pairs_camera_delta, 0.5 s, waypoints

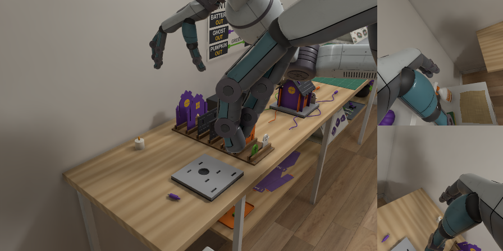R -28 -173 869, 0 88 48, -95 -14 26, 106, tips 21 -7 153, 30 118 157, 6 122 154. L 116 12 279, 2 88 47, 94 14 -31, 119, tips 21 14 152, 30 -130 154, 6 -130 154. Base. Camera 667, -2 -88 -47

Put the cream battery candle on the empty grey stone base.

R: position x=-51 y=+39 z=+99 rotation rx=+0.0 ry=-5.5 rz=+0.5 grip=-27 thumb thumb_x=+0 thumb_y=+15 thumb_z=+1 index index_x=+0 index_y=-13 index_z=-2 middle middle_x=+0 middle_y=-16 middle_z=+0 | L: position x=+0 y=+0 z=+0 rotation rx=-0.1 ry=+0.0 rz=+0.0 | base forward=+0 left=+0 turn_left=+0.0
